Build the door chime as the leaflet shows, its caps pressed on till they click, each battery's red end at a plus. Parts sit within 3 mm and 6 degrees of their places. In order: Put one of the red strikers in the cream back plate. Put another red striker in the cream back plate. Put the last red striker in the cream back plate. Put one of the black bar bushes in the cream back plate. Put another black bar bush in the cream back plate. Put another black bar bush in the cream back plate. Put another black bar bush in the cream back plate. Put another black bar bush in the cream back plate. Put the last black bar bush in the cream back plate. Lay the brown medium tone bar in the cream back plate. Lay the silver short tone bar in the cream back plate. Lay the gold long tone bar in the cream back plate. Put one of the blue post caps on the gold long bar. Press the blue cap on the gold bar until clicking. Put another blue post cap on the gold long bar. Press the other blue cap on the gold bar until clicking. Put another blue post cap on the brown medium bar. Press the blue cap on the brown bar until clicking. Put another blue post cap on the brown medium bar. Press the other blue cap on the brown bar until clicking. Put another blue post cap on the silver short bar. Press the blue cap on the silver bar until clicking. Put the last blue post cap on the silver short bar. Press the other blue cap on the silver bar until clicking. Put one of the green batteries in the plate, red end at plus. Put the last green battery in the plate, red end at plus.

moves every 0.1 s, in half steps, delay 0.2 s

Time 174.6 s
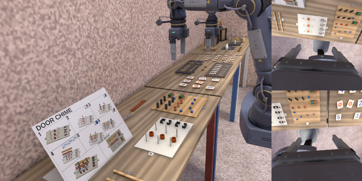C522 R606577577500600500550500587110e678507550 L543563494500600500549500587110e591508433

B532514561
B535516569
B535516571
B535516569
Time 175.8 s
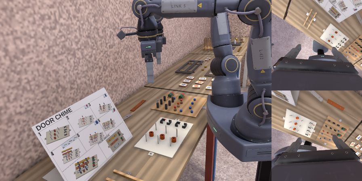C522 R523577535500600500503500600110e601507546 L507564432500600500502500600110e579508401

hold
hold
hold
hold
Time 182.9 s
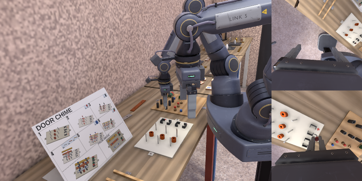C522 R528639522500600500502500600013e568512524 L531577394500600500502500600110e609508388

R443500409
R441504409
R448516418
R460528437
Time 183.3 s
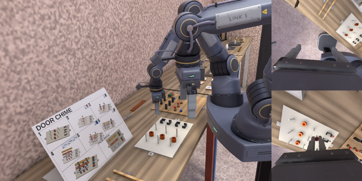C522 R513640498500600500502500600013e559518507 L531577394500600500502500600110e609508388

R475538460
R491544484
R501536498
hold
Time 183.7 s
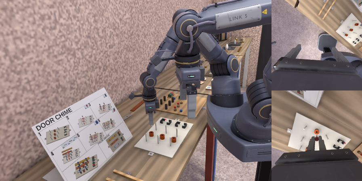C522 R507647489500600500502500600013e553524500 L531577394500600500502500600110e609508388

R503502503
hold
hold
hold
hold
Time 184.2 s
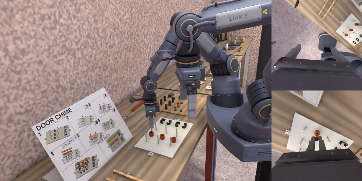C522 R507650489500600500502500600013e550527499 L531577394500600500502500600110e609508388

R501498503
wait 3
R499510504
R496522505
R497524503
R499520502
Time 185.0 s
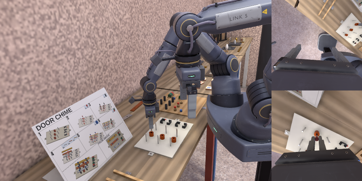C522 R506652489500600500502500600013e550528499 L531577394500600500502500600110e609508388

R502522501
R502524501
R502516501
hold
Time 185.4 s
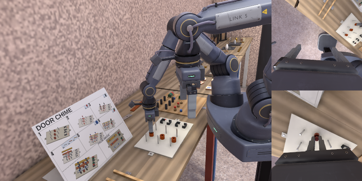C522 R506657489500600500502500600013e546531498 L531577394500600500502500600110e609508388

hold
R502498501
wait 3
R501498503500500500512
hold
hold
R502500501
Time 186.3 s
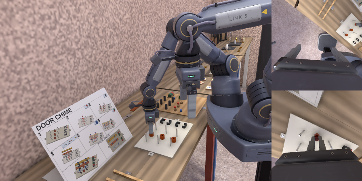C522 R506658489500600500502500600013e546533498 L531577394500600500502500600110e609508388

hold
hold
R502490501
R502470501
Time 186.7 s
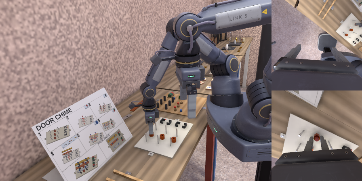C522 R506658489500600500502500600025e545533498 L531577394500600500502500600110e609508388

R505452504
R507442509
R517444524500500500504
R537460555
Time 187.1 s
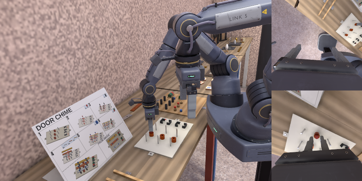C522 R506651490500600500502500600025e551527500 L531577394500600500502500600110e609508388

R555476579
R560488588
R562496590
R563498591
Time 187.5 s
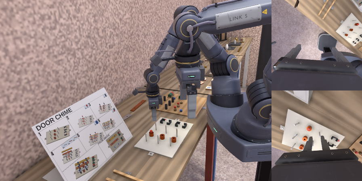C522 R513644500500600500502500600029e556520508 L531577394500600500502500600110e609508388

R563498591
R565500594
R562500590
R562500590
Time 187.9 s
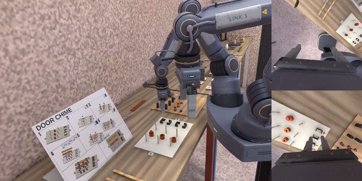C522 R527643520500600499502501600029e563515522 L531577394500600500502500600110e609508388

R563504591
R560514588
R555526579
R535534548
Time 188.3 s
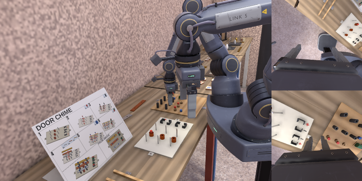C522 R540644540500600499502501600029e570513535 L531577394500600500502500600110e609508388

R515532521
R506518507
hold
hold
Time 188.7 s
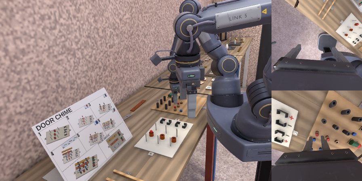C522 R548650552500600500502500600029e568516545 L531577395500600500502500600110e608508388

hold
R500514500
R498528499
R498534499
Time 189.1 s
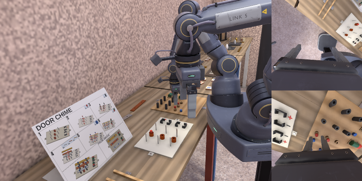C522 R548651552500600500502500600029e566518545 L531577394500600500502500600110e609508388

R500530500
R503518499
hold
hold
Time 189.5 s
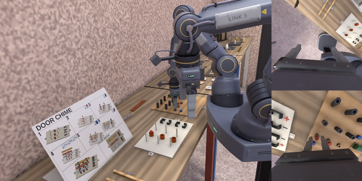C522 R547658552500600500502500600029e561522547 L531577394500600500502500600110e609508388

R502498501500500500472
hold
hold
hold
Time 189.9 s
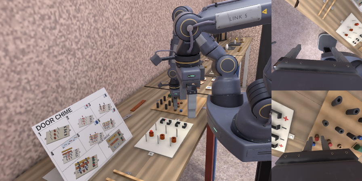C522 R548658552500600500502500600029e560523547 L531577394500600500502500600110e609508388

hold
hold
R503494499
R503476499
R502452501
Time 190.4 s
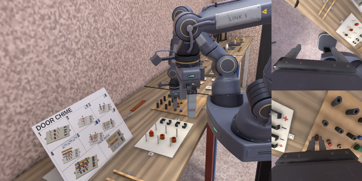C522 R548658552500600500502500600013e560523547 L531577394500600500502500600110e609508388

R502430501
R500418496
R491432473
R480456447
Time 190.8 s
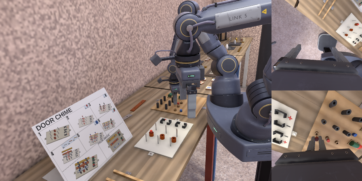C522 R548649552500600500502500600013e570515544 L531577394500600500502500600110e609508388

R468474421
R461486406
R462496399e471500437
R461498395
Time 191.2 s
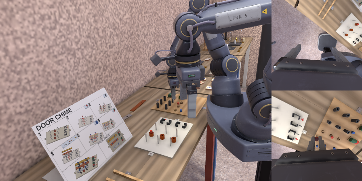C522 R543638541500600500502500600013e578509536 L531577394500600500502500600110e608508388

R461500395
R461500397
R461500397
R459500396
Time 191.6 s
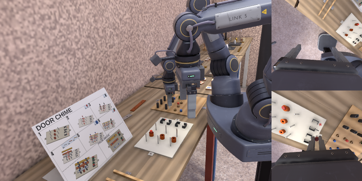C522 R534637518501600500502500600013e572510522 L531577394500600500502500600110e608508388

R459504396
R463512402
R468528417
R475544437
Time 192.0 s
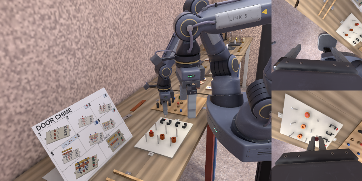C522 R525638495501600500502500600013e566514507 L531577394500600500502500600110e609508388

R487550467
R498546493
R503528503
hold
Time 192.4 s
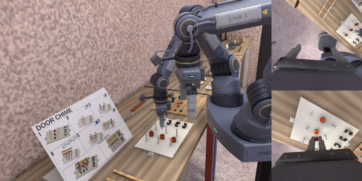C522 R519646481501600500502500600013e559522496 L531577394500600500502500600110e609508388

hold
hold
R499510502
R499520502
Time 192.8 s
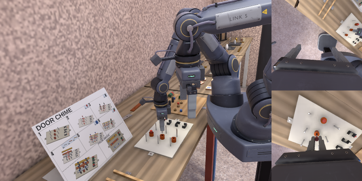C522 R519650481500600500502500600013e556524495 L531577394500600500502500600110e609508388

R499524502
R501520503
R504522501
R502524501
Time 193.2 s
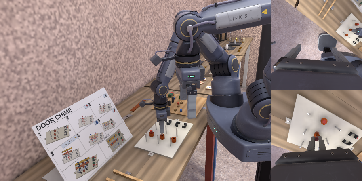C522 R519654481500600500502500600013e553527494 L531577394500600500502500600110e609508388

R501516503
R501504503
hold
hold
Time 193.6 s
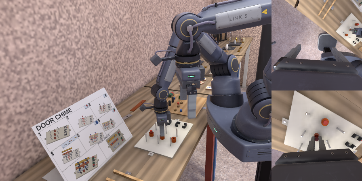C522 R519658481500600500502500600013e551529493 L531577394500600500502500600110e609508388

R502498501500500500511
hold
hold
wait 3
R501488503
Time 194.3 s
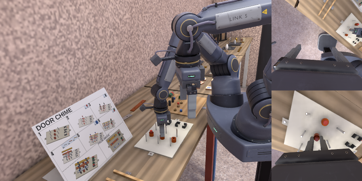C522 R519658481501600500502500600024e551529493 L531577394500600500502500600110e609508388

R501464503
R504446506
R508440512
R517448534500500500505
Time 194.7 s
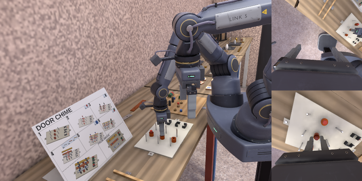C522 R519655481500600500502500600024e553527494 L531577394500600500502500600110e609508388

R529466569
R541482593
R546492602
R546496602
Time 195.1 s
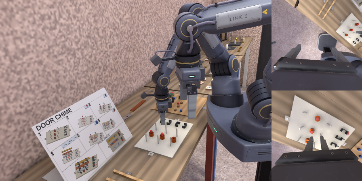C522 R524644492500600500502500600024e562517506 L531577394500600500502500600110e609508388

R546498603
R548500602
R548500604
R545498601
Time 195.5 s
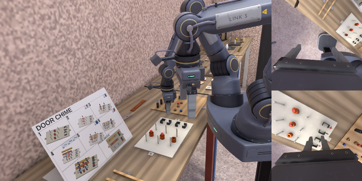C522 R534643515500600499502501600029e566513522 L531577394500600500502500600110e609508388

R545498601
R546500603
R548502602
R546506602
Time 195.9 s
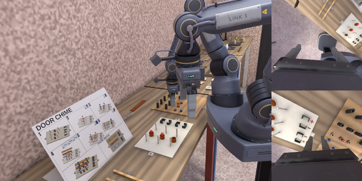C522 R542643535500600499502501600029e572512533 L531577394500600500502500600110e609508388

R545516601
R537526583
R524536548
R511532521
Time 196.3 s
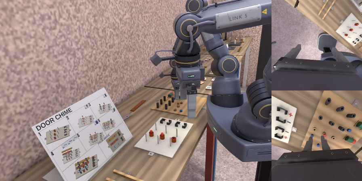C522 R552645557500600499502501600029e578513547 L531577394500600500502500600110e608508388

R504516506
hold
hold
hold
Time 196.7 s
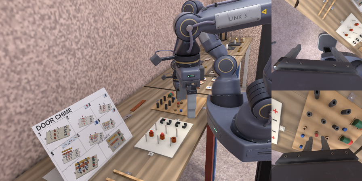C522 R555651564500600500502500600029e574517553 L531577395500600500502500600110e609508388

hold
R500514500
R498528499
R498534499
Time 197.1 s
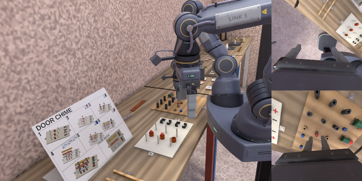C522 R555651564500600500502500600029e574517553 L531577394500600500502500600110e609508388

R500530500
R503518499
R503504499
hold
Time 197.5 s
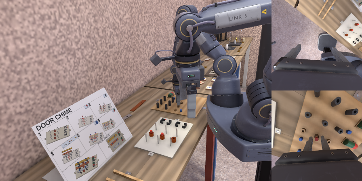C522 R555658564501600500502500600029e567522556 L531577395500600500502500600110e609508388

R502498501499500502472
hold
R502498501500500500500
hold
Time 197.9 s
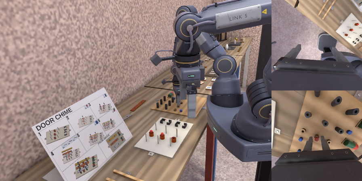C522 R555658564500600500502500600026e567523557 L531577394500600500502500600110e609508388

R503500499
R503500499
R503496499
R503476499
R501452498
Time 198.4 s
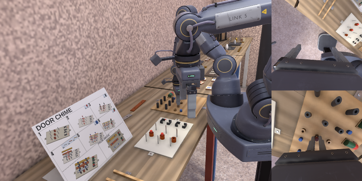C522 R555658564500600500502500600013e567523557 L531577394500600500502500600110e608508388

R499432491
R496422477
R487438444e546460447
R480460413
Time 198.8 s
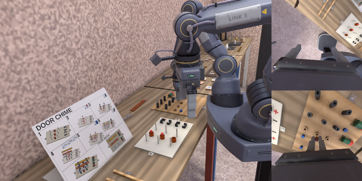C522 R554647562500600500502500600013e580513549 L531577395500600500502500600110e609508388

R478480397
R475492392
R474498391
R475498394
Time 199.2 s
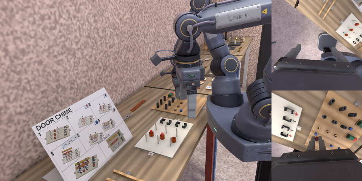C522 R550640546500600500502500600013e582509540 L531577394500600500502500600110e608508388

R477498394
R477500394
R475500392
R474500391
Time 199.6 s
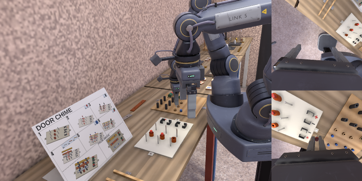C522 R545639523500600500502500600013e576509527 L531577394500600500502500600110e608508388

R475500392
R477500394
R476502396
R476508396
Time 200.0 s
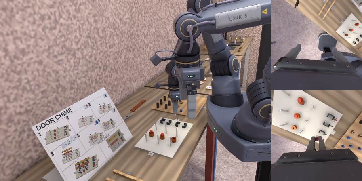C522 R539639499500600500502500600013e572511511 L531577394500600500502500600110e608508388

R481522416
R487536439
R494542472
R498540493
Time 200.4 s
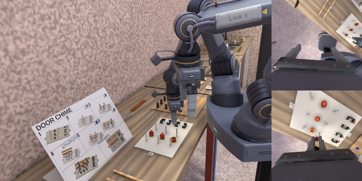C522 R534642477500600500502500600013e568516496 L531577394500600500502500600110e609508388

R501526503
R501508503500500500500
hold
hold
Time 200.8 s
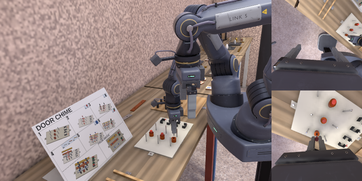C522 R533650473500600500502500600013e562521490 L531577394500600500502500600110e609508388

R500508504
R500520504
R501522503
R502520501
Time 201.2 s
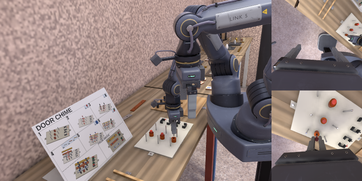C522 R532651473500600500502500600013e562522490 L531577394500600500502500600110e609508388

R502522501
R501524503
R501516503
hold
